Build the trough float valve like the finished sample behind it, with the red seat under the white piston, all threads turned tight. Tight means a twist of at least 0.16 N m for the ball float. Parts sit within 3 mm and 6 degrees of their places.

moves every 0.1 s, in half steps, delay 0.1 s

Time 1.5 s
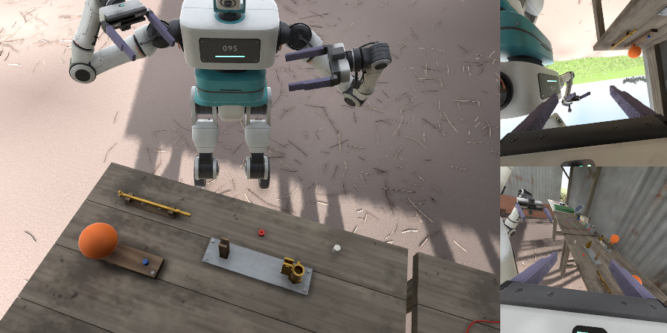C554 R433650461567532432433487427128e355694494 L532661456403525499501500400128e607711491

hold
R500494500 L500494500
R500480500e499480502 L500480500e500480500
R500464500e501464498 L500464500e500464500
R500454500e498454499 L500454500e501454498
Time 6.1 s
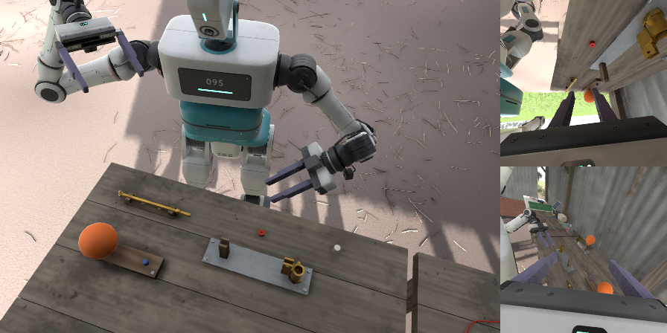C554 R421635409556532423422487438128e349680453 L519699369421560484523504403044e598707431

L504600464502480478500e496510515
L502594465502482480500e491512508
L496582472500486485500
L489570480500492492500
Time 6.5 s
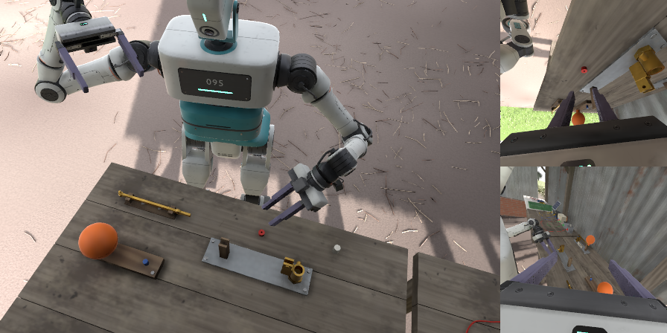C554 R421635409556532423422487438128e349680453 L520720361434571475536501407044e597709434

L487554488501496496500
L488540492501498498500
L492522498
hold
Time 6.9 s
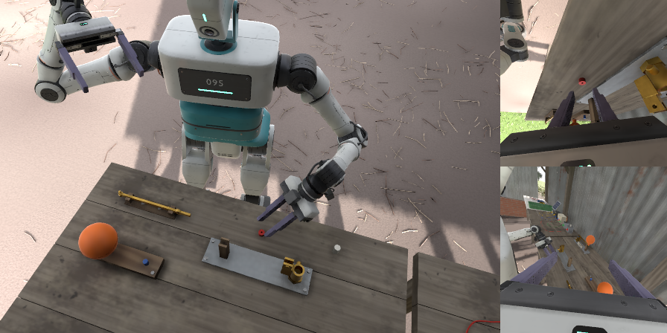C554 R421635409556532423422487438128e349680453 L517731359437573474539500408044e594713436

L500500500
hold
L501502498
L497514497
L493528496
L492532498
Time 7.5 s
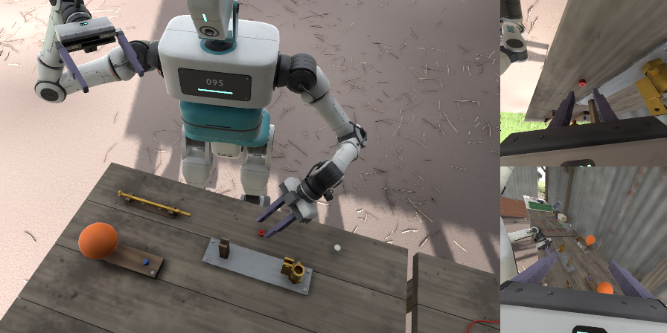C554 R421635409556532423422487438128e349680453 L517732359437573473539500408044e594713436

L494528498500500500468
L496516499
L498506499
hold
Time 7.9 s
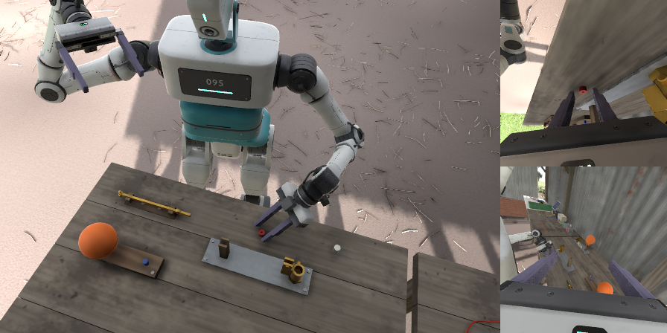C554 R421635409556532423422487438128e349680453 L515738358437573473539500408044e592715438

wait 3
L500500500500500500493
L500500500500500500504
hold
hold
L504478499
L511454499500504500500e507488483
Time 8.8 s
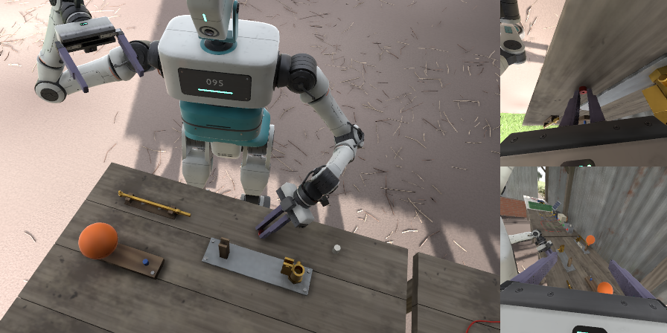C554 R421635409556532423422487438128e349680453 L515738358437573473539500408018e592715438

L529438500500512500500e518476474
L551432496500520500500e528464467
L562434479500524500500e525458451
L562440460500526500500
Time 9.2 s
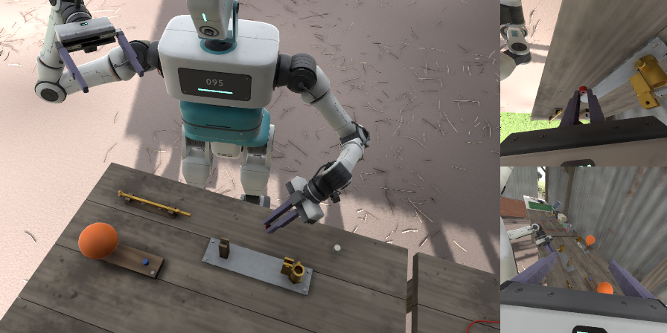C554 R421635409556532423422487438128e349680453 L522726358435573478531500405018e596710433

L560448444500526500500
L556454435500526500500
L552460428499526498500
L546468422499526498500e486430413
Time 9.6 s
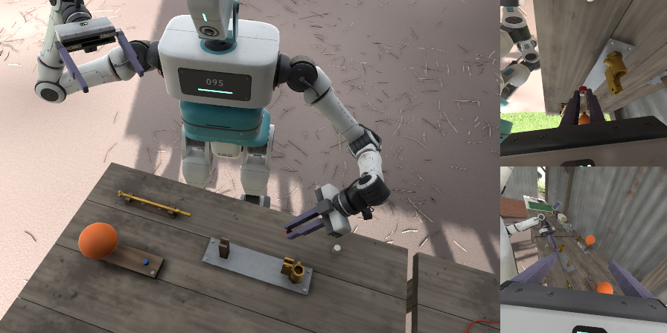C554 R421635409556532423422487438128e349680453 L535714347432573492512500401018e597700417

L530488417498524499500e483422416
L517506420498522499500e463436419
L501524440499516498500e454466437
L488536461499510498500e463488462
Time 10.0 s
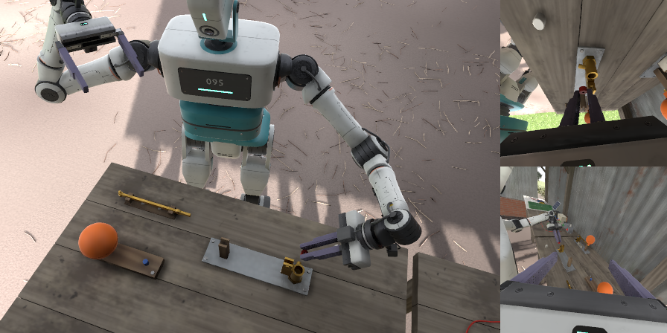C554 R421635409556532423422487438128e349680453 L542710330431572506491500400018e592685397

L485540481
L490534493498502499500
L494520498
L498508499
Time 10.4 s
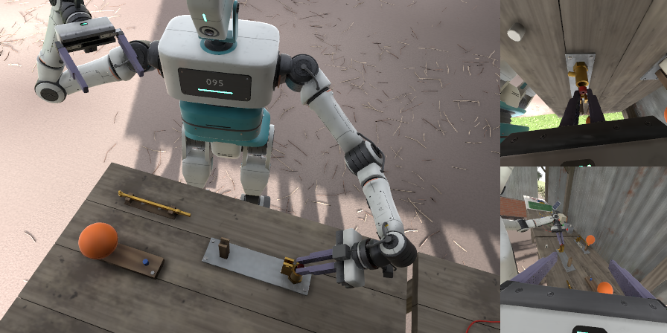C554 R421635409556532423422487438128e349680453 L540717325432573509486499401018e586685392

hold
hold
L498504501
L497508503
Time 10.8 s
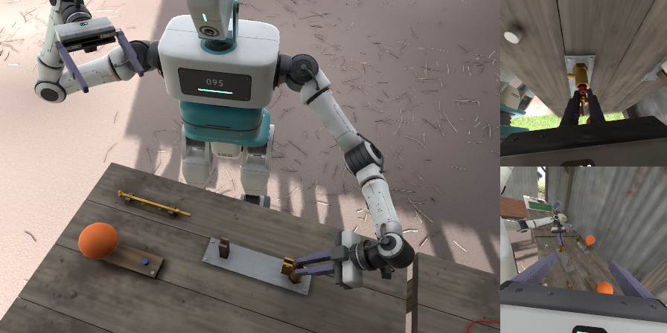C554 R421635409556532423422487438128e349680453 L539719325432573509486499401018e586685392

L499510502
L500510500500500500511
L500508500
L500506500
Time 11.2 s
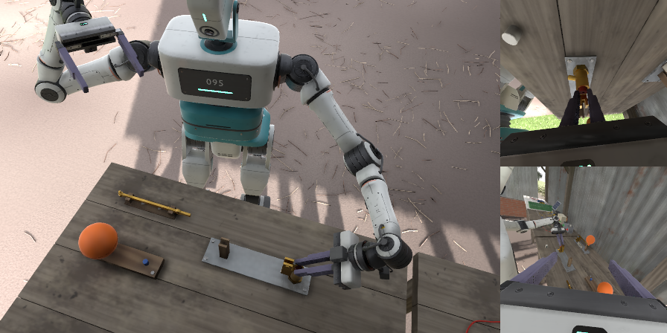C554 R421635409556532423422487438128e349680453 L539721325432573509486499401018e586686393

hold
hold
hold
hold
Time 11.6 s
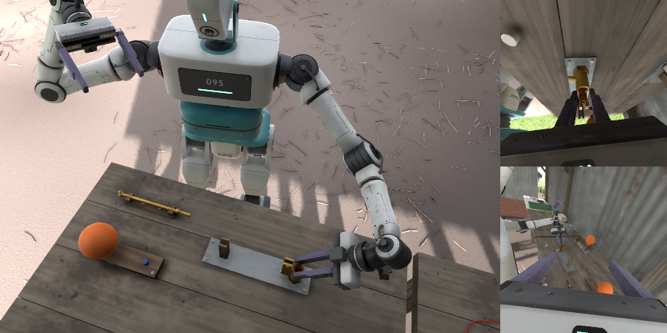C554 R421635409556532423422487438128e349680453 L539721325432573509486499401029e586686393

hold
L513480500500498500500
L525464499500494500515
L535468508500482500500
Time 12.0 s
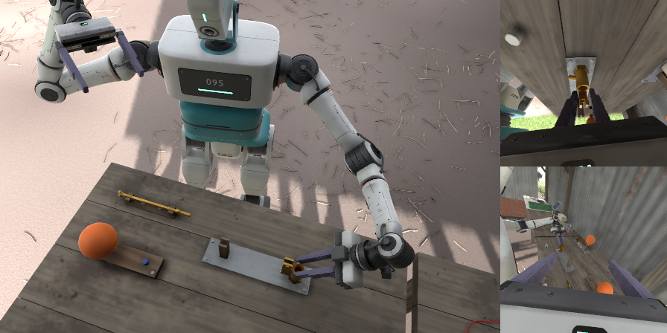C554 R421635409556532423422487438128e349680453 L541718325432573508487499401029e587686393

L540484520500470500500
L542498529500464500500
L539502530500464500500
L537504530502464501500
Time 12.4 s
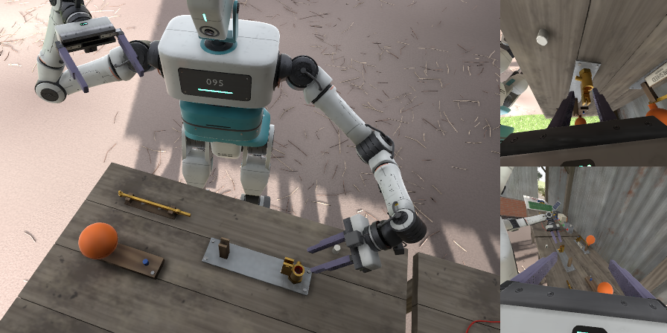C554 R421635409556532423423487438128e349680453 L549716329433573493510499400044e598687404

L539504530501466502500e551494583
L541506531499466502500e548484587
L539506530500464500500e546468586
L535506529502466501500e537468580
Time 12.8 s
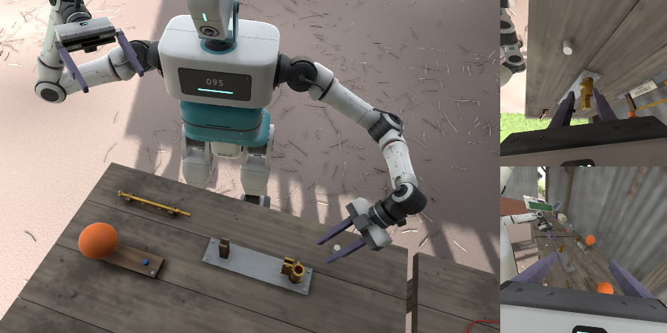C554 R421635409556532423423487438128e349680453 L558717336437573475536499407044e609685423

L533506528502470501500e523486571
L535506529502470501500e512504568
L539506530500466500500
L543506531500464500500
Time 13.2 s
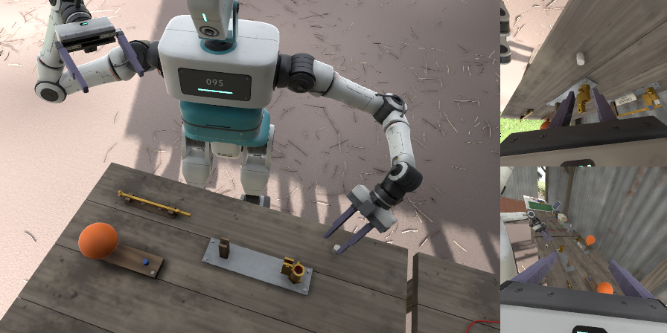C554 R421635409556532423423487438128e349680453 L566717342445573460558500418044e615681440

L545508530502464501500
L537520523502468499500
L525538514501474498500
L512544503500484500500
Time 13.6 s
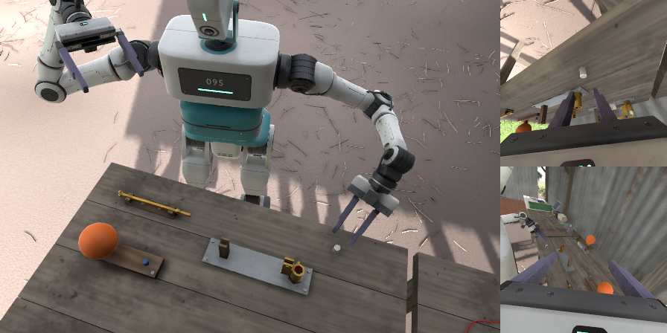C554 R421635409556532423423487438128e349680453 L574721348457573448577500436044e612691454

L500544494
L496530493
hold
L498500499
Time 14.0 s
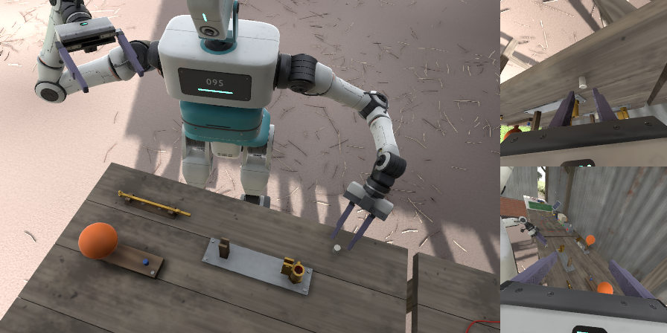C554 R421635409556532423422487438128e349680453 L574728347459573446580500440044e610694457

hold
hold
L499512496
L496528493500498500500
L495534490
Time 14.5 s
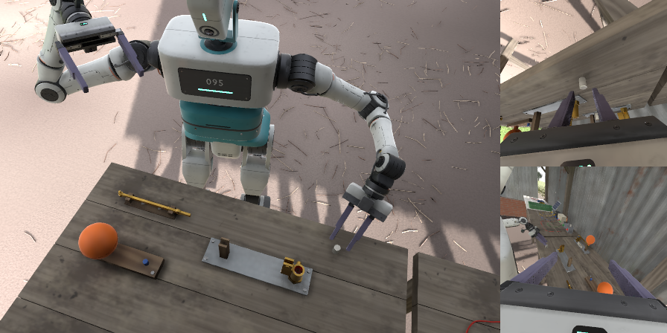C554 R421635409556532423422487438128e349680453 L574730346459573446580500440044e610694457

L494532492500500500468
L495522494
L499510498
hold
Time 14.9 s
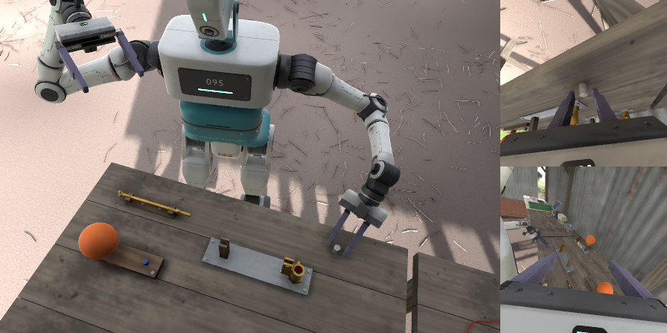C554 R421635409556532423422487438128e349680453 L573736345459573446580500440036e609696456

L500502500
hold
hold
L500500500500500500493
L500500500500500500504
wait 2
L495476496500504500500
L490452493500512500500
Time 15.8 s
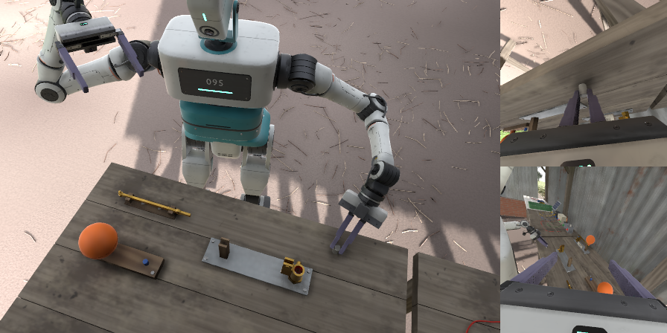C554 R421635409556532423422487438128e349680453 L573736345459573445580500440018e609696456

L479444488500524500500
L470450483500534500500
L464458479500538500500
L464466479500538500500
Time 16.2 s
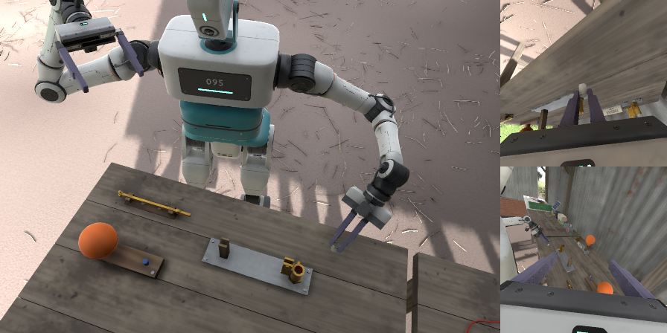C554 R421635409556532423422487438128e349680453 L568725342451573453569500428018e613689447

L466472480500534500500e508452436
L469478478499530502500e499470439
L469480477499530502500
L462480474499534502500
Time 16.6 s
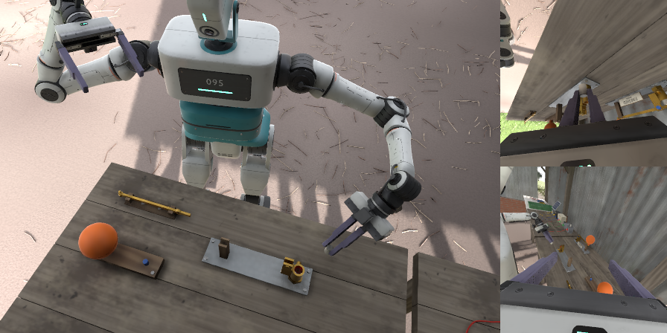C554 R421635409556532423422487438128e349680453 L561719338440574468548500412018e614680433

L456480473498538499500
L456482471498538499500
L458482471501538498500
L458482471501538498500
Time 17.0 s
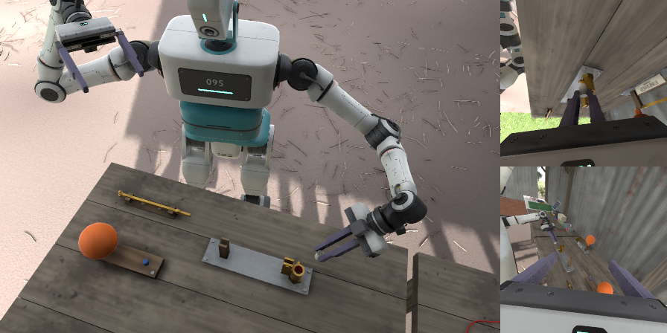C554 R421635409556532423422487438128e349680453 L553715332433573485522500402018e605686414

L458486471498536499500
L458494473498534499500
L464506481500526500500
L474520490500514500500
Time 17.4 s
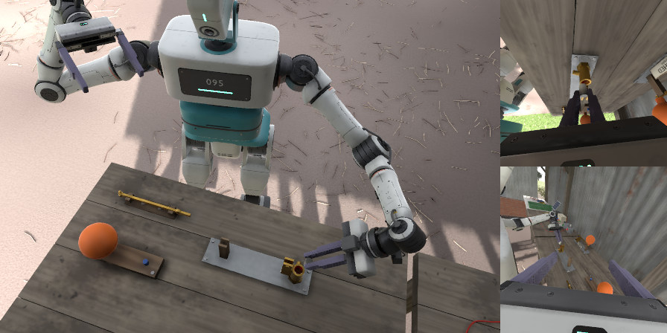C554 R421635409556532423422487438128e349680453 L543713326432573505494500400018e591683396

L486522498498506499500
L496512501
hold
hold
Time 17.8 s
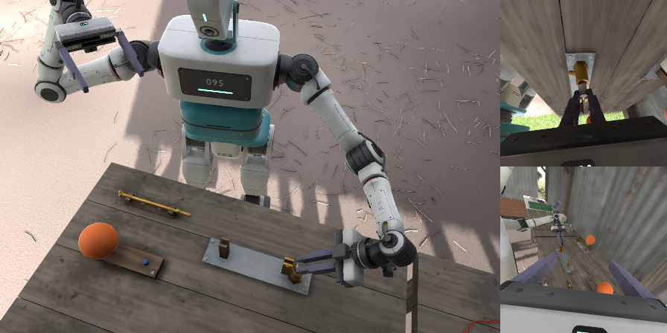C554 R421635409556532423422487438128e349680453 L540716325433573509486500401018e587684392

L501508498
L499514498
L498518499
L500516500500500500511
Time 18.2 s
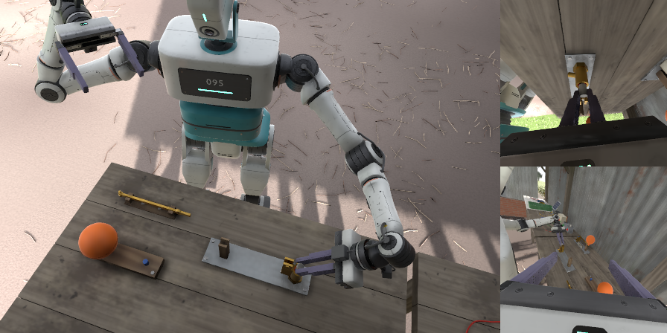C554 R421635409556532423422487438128e349680453 L539718325433573509486500401018e587684392

L500512500
L500506500
L500502500
hold
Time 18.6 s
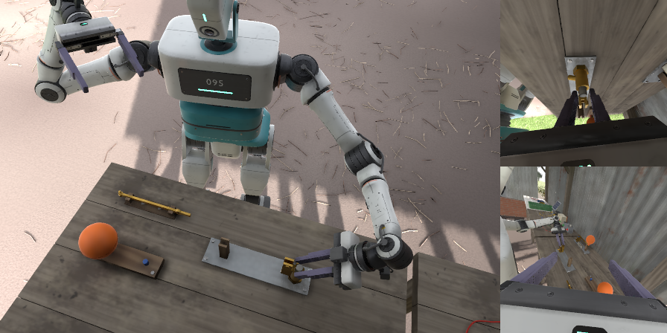C554 R421635409556532423422487438128e349680453 L539720325433573509486500401029e586685393

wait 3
L515480498500498500509
L534460497502494501500
L554446507501486502500
L568442518498478506500
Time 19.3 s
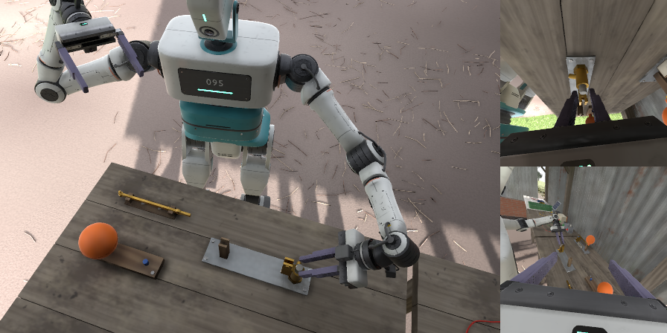C554 R421635409556532423422487438128e349680453 L543716325432573508488500401029e588683393

L576442524498474506500
L574446524500474506500
L559458519501478504500
L540470514501486502500
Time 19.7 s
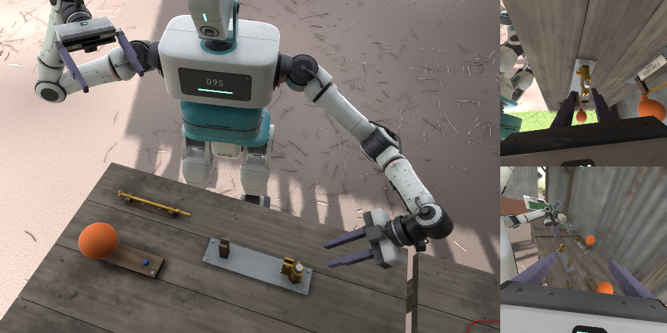C554 R421635409556532423423487438128e349680453 L559704329429571495507499400038e600680404

L519484507501494502500
L506496502
hold
L500500500500500500500
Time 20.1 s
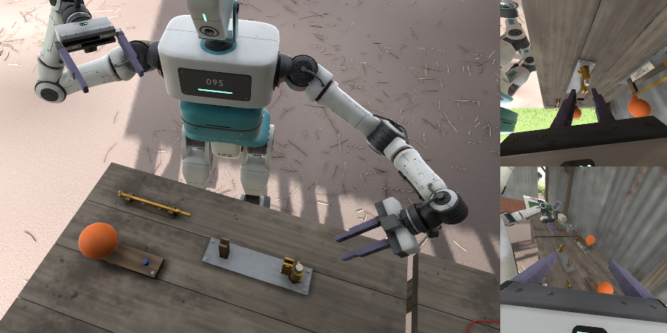C554 R421635409556532423422487438128e349680453 L564699331429569490514500401038e604678408

hold
hold
R501502498
R502504494501496502500
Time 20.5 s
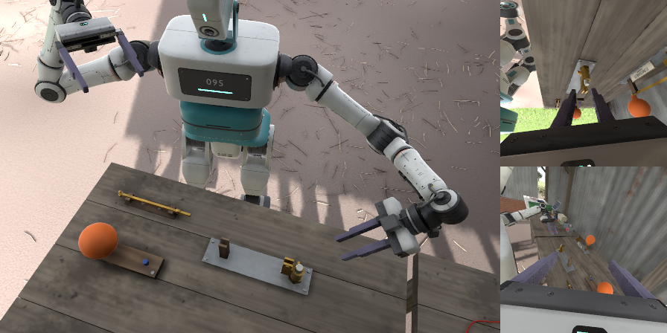C554 R421635409556532423422487438128e349680453 L564699331429569490514500401038e604678408

R503508488505492506500
R505512483506490508500
R507518475507488510500e499492498
R507524469509486511500e499494496
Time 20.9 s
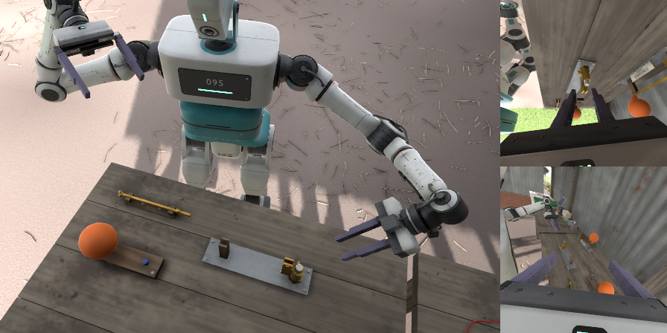C554 R422638406559537428427486433128e349680454 L564699331429569490514500401038e604678408

R506530464511482512500e501490498
R507538460513480514500e498492499
R506548456513480514500e498492499
R505558454515480513500e498494499
